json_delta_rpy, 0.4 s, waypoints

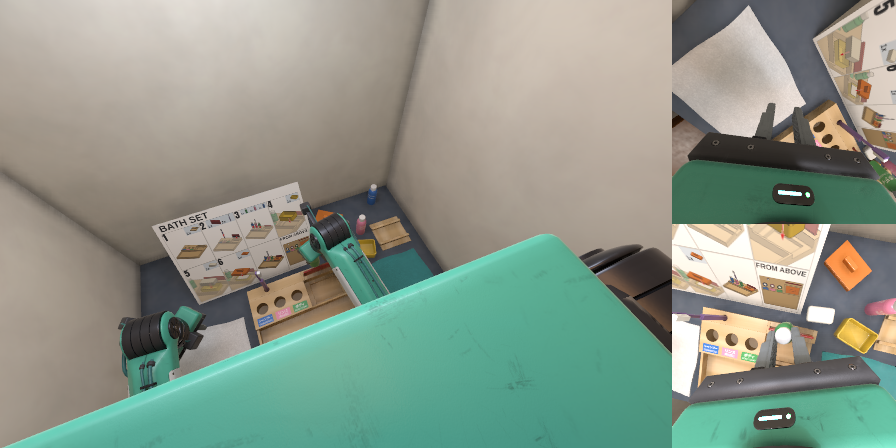R 482 -96 184, 35 14 -93, 38 -92 1, 22. L 375 255 158, 21 0 -98, 70 -69 15, 26. Base. Head -21 57. Camera 117 -25 889, 51 -20 -84, -36 -93 0

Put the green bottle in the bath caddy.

{"right": {"position": {"x": -53.7, "y": 72.7, "z": -9.3}, "rotation": {"roll": 0.4, "pitch": 0.1, "yaw": 7.4}, "grip": 0.00}, "left": {"position": {"x": -0.2, "y": 0.2, "z": 0.0}}}
